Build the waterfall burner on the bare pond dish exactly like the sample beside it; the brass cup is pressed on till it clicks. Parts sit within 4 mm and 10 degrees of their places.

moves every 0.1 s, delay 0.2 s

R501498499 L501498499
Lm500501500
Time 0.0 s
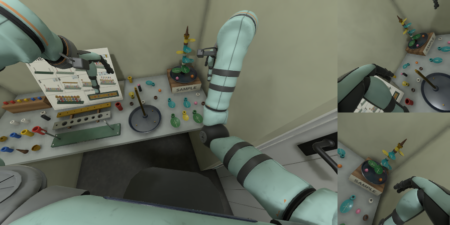C556 R541574352500600500512500599081t513490603i518589604m503590605e537588286 L446560323500600500488500401080t513510603i518411604m503410605e375537276

R501499498 Li498500500m500516499
Li497500500m500537488
Li496500500m501547468
Li497500500m502535463
hold
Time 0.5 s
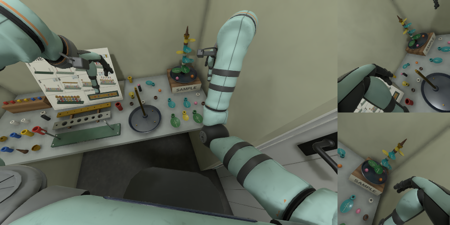C556 R541574352500600500512500599081t513490603i518589604m503590605e537588285 L446560323500600500488500401068t513510603i515411604m504448593e375537276

Li499500500
Lm500502494
Lm500500496
Rm500499500 Lm500500497
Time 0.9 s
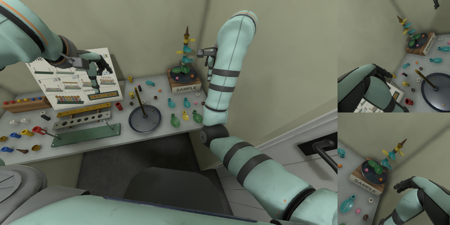C556 R541574352500600500512500599081t513490603i518589604m503590605e537588285 L446560323500600500488500401060t513511603i513411604m505464566e375537276

Ri498500500m500484499
Ri496500500m500463488
Ri496500500m501453468
Ri497500500m502465463
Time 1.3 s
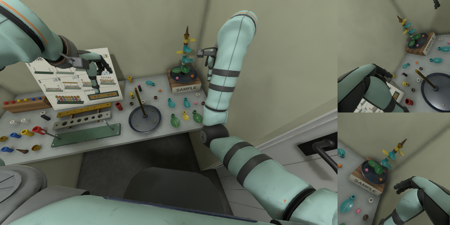C556 R541574352500600500512500599081t513490603i517589604m503580605e537588285 L446560323500600500488500401060t513511603i513411604m505464563e375537276

hold
hold
Rm500498494
Rm500500495 Li500501500
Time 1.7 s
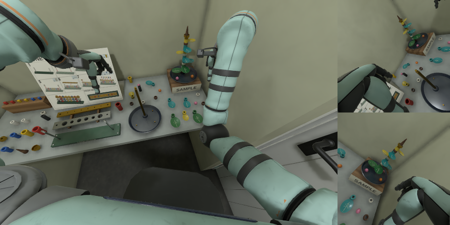C556 R541574352500600500512500599061t513489603i513589604m505537567e537588285 L446560323500600500488500401060t513511603i513411604m505464563e375537276

L502502505500500501500t500494501i500506501
L503508515501500502500t500489501i500511501
L505516527501499503500t500488501i500514501
L505523539501499503500t500487500i500514500
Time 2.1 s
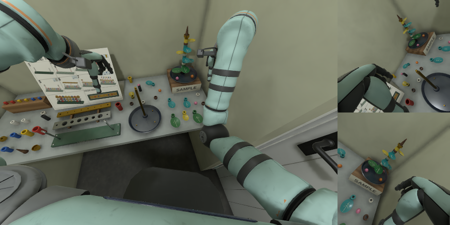C556 R541574352500600500512500599061t513489603i513589604m505537562e537588286 L447562327499600500488500401052t513505604i513418605m505464563e377539280

L505527547502499503500t500488500i500513500e518537526
L505530549502499503500t500488500i500512500e522540525
L505532549501500503500t500489500i500505500
L503533549501501503500t500497500i500504500
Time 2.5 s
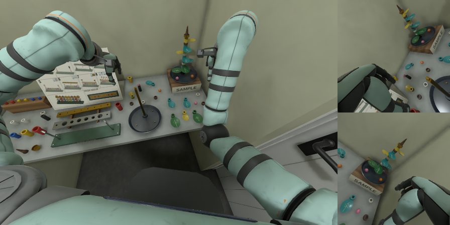C556 R541574352500600500512500599061t513489603i513589604m505537562e537588285 L448574346495600500489500401028t513490605i513435605m505464563e385553290

L502534549502502503500t500498500
L501534548502503503500t500497500
L500535548501504503500t500491499i500509499m500500499
L499537547502504502500t500498500i500501500
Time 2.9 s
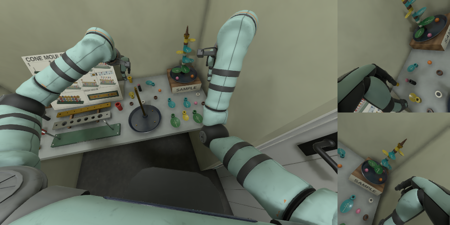C556 R541574352500600500512500599061t513489603i513589604m505537562e537588285 L449590368491600500486498401021t513485605i513438605m505464563e396566298

L498539545502505503500t500493499i500507499
L497540543502506504500t500502500i500496500
L497541538503507504500m500500501
L497542532504507505500
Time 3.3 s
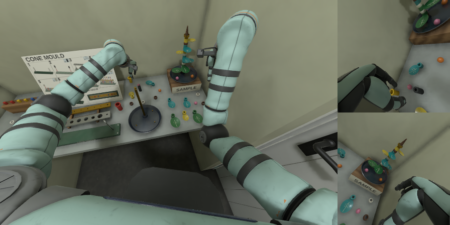C556 R541574352500600500512500599061t513489603i513589604m505537562e536588285 L448608389486599500479497402013t513479604i513443605m505464562e409572304

L497538523505505505500
L497529512504503503500
L498517504
L499506500502500501500
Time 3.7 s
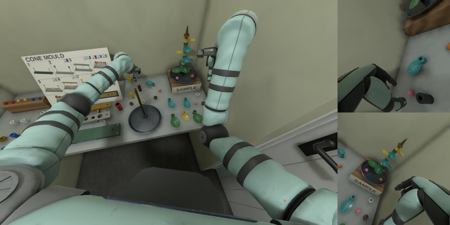C557 R541574351500600500512500599061t513489603i513589604m505537562e536588285 L446625400481598505472499404018t513482604i513439605m505464563e420576307

L500500499
hold
hold
hold
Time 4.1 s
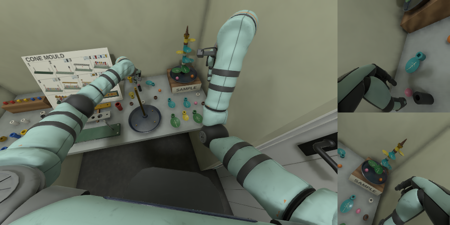C556 R541574352500600500512500599061t513489603i513589604m505537562e536588285 L446627401480598506472500404018t513482604i513439605m505464563e421576307

L501497498
L502496497
hold
L501497498
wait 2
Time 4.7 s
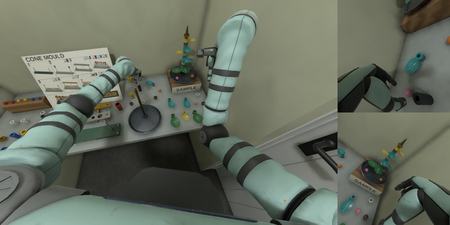C556 R541574352500600500512500599061t513489603i513589604m505537562e536588285 L446626400480598506471500404018t513482604i513439605m505464563e420576307

L498506503
L496515508
L497518507
L498517504500500500500
L499515501
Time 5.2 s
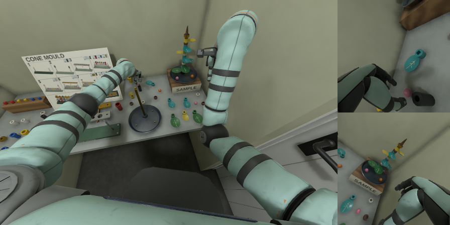C556 R541574352500600500512500599061t513489603i513589604m505537562e536588285 L445632403480598506471500404018t513482604i513439605m505464563e426576309

L500512499
L501506498
hold
L501498497
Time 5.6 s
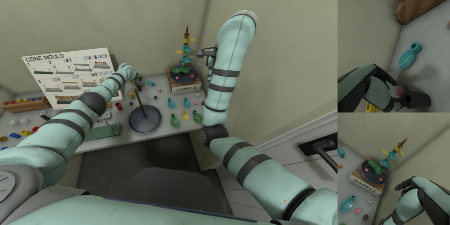C556 R541574351500600500512500599061t513489603i513589604m505537562e536588285 L444638404480598506471500404018t513482604i513439605m505464563e432576310

hold
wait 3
L500497496
hold
hold
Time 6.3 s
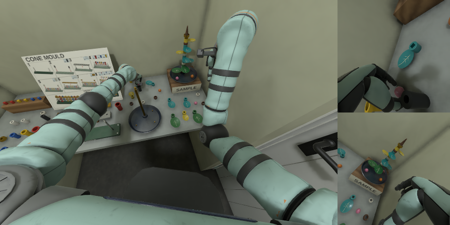C556 R541574352500600500512500599061t513489603i513589604m505537562e536588285 L444638404480598506472500404018t513482604i513439605m505464563e431577309

hold
Lt500495500i500504500
hold
hold
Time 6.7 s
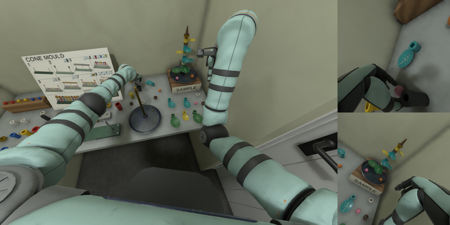C556 R541574352500600500512500599061t513489603i513589604m505537562e536588285 L444638404480598506472500404017t513481604i513439605m505464563e431577309

Lt500496500i500504500
Lt500497500
Lt500497500i500503500
Lt500497500i500504500
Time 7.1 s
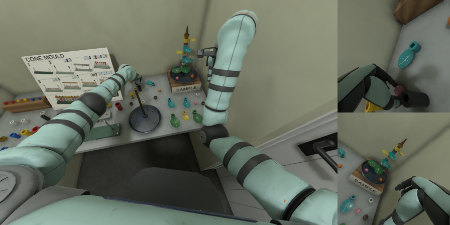C556 R541574352500600500512500599061t513489603i513589604m505537562e536588285 L444638404480598506472500404009t513476604i513444605m505464563e431577309

Lt500499500i500501500
Lt500495499i500505499m500500498
Lt501493498i501507498m500500497
hold
Lt500492498i501508498m500500497
L499493494m500500497
L496485487500498500500
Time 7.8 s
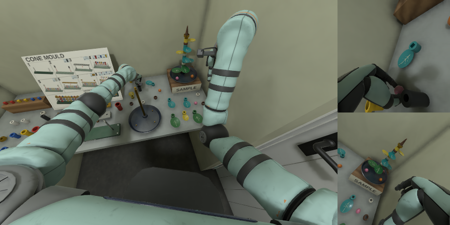C556 R541574352500600500512500599061t513489603i513589604m505537562e536588285 L444638404480598506472500404007t513474604i513446605m505464560e431577309

L489478475499496499500m500500497
L482473463498496498500
L478472453498496497500e443501472
L479473447497495496500t501492498m500500498
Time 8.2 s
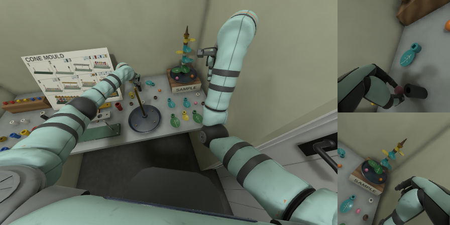C557 R541574351500600500512500599061t513489603i513589604m505537562e536588285 L441632396481598505475500403007t513474604i513446605m505464556e412580302

L485478442496496497500
L492484439496497498500
L502492438497497498500m500499498
L512501438498496499500
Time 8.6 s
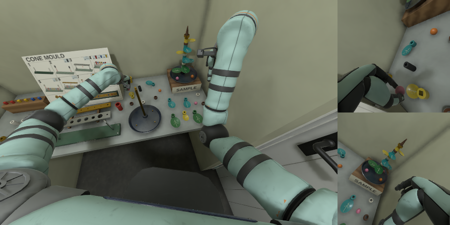C556 R541574352500600500512500599061t513489603i513589604m505537562e537588285 L433622373485599501481498402006t513473604i513447605m505464554e391579287

L520507439499496501500
L526511441500496502500
L529514445500496503500
L529517449501495504500
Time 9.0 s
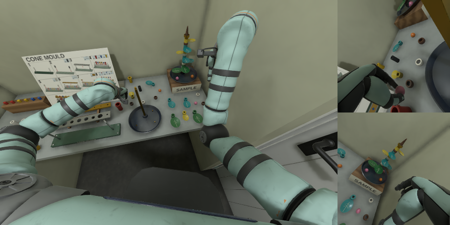C556 R541574352500600500512500599061t513489603i513589604m505537562e537588285 L439623347485599501486498401006t513473604i513447605m505463553e384581276

L526516457501496503500
L520513468500497502500
L512509481500498502500
L505504492500499501500
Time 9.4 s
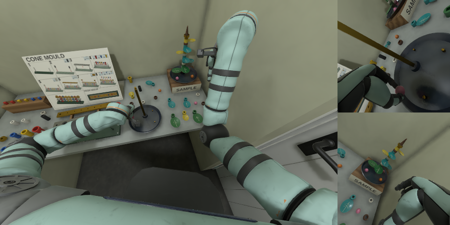C556 R541574352500600500512500599061t513489603i513589604m505537562e537588285 L449629328481598502492500400006t513473604i513447605m505463553e387590273

L502500497
hold
hold
hold
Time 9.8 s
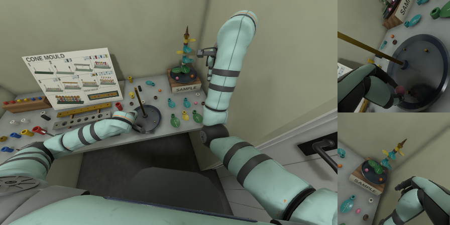C556 R541574352500600500512500599061t513489603i513589604m505537562e537588285 L452632324480598501494500400006t513473604i513447605m505463553e390595271

hold
L501500501
hold
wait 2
L501501497
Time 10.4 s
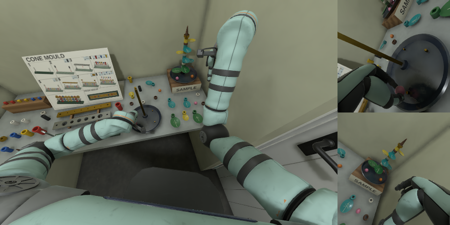C556 R541574352500600500512500599061t513489603i513589604m505537562e537588285 L452633324479598501494500400006t513473604i513447605m505463553e390595272

L501503496
L501503497
L501503499
L501503499
L501503499
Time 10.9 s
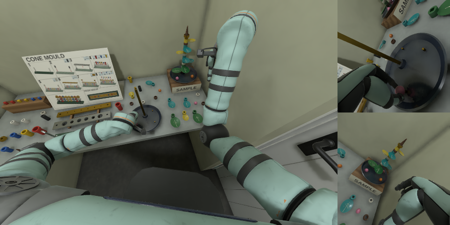C556 R541574352500600500512500599061t513489603i513589604m505537562e537588285 L452634323480598501494500400006t513473604i513447605m505463553e390595271

L501503499
R501499500
hold
hold
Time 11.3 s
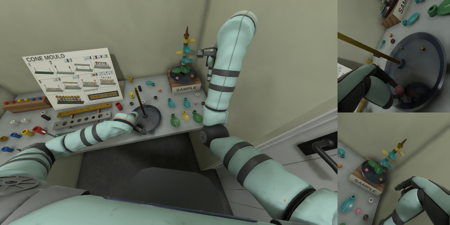C556 R541574352500600500512500599061t513489603i513589604m505537562e537588286 L452635324479598501494500400006t510473604i513446605m505463553e391595271

L501500499t505493498
L501498499
L502498498
L503499497
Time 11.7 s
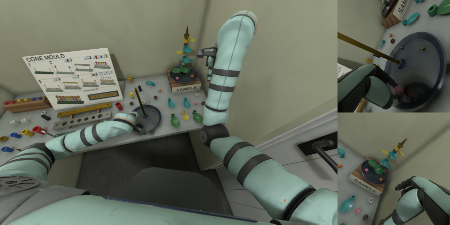C556 R541574352500600500512500599061t513489603i513589604m505537562e537588286 L452635324479598501494500400006t511473604i513447605m505463553e391595271

L503501498
L502503498
L501504498
L501506499
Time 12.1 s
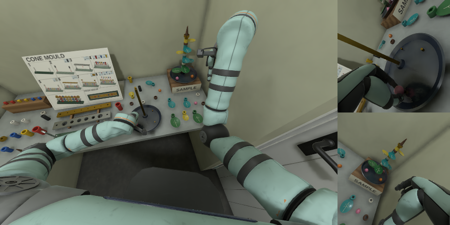C556 R541574352500600500512500599061t513489603i513589604m505537562e537588286 L453635323479598501494500400006t512473604i513446605m505463553e391596271

hold
hold
hold
hold
